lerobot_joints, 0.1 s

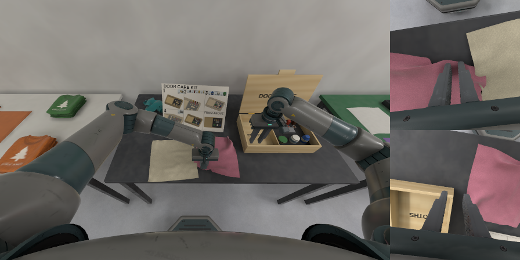R joints 49 52 -55 117 -112 101 -125, 518 -306 188, 0 0 -100, 0 100 0, 30. L joints 70 7 -112 97 -115 69 -81, 456 -51 16, 0 0 -100, 0 100 0, 13. Torso joints 853. Base. Head 0 52. Camera 131 -2 771, 61 0 -79, 0 -100 0
{"right_j1.pos": 48.9, "right_j2.pos": 51.7, "right_j3.pos": -54.7, "right_j4.pos": 116.8, "right_j5.pos": -111.7, "right_j6.pos": 101.4, "right_j7.pos": -124.7, "right_grip.pos": 24, "left_j1.pos": 69.7, "left_j2.pos": 7.1, "left_j3.pos": -112.4, "left_j4.pos": 97.1, "left_j5.pos": -115.0, "left_j6.pos": 69.3, "left_j7.pos": -81.5, "left_grip.pos": 10, "t1.pos": 852.6, "forward.pos": 0.0, "left.pos": 0.0, "turn_left.pos": 0.0, "pan.pos": 0.0, "tilt.pos": 51.9}

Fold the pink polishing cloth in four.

{"right_j1.pos": 48.9, "right_j2.pos": 51.7, "right_j3.pos": -54.7, "right_j4.pos": 116.8, "right_j5.pos": -111.7, "right_j6.pos": 101.4, "right_j7.pos": -124.7, "right_grip.pos": 24, "left_j1.pos": 69.4, "left_j2.pos": 7.1, "left_j3.pos": -112.7, "left_j4.pos": 97.5, "left_j5.pos": -115.6, "left_j6.pos": 69.2, "left_j7.pos": -80.9, "left_grip.pos": 10, "t1.pos": 852.6, "forward.pos": 0.0, "left.pos": 0.0, "turn_left.pos": 0.0, "pan.pos": 0.0, "tilt.pos": 51.9}
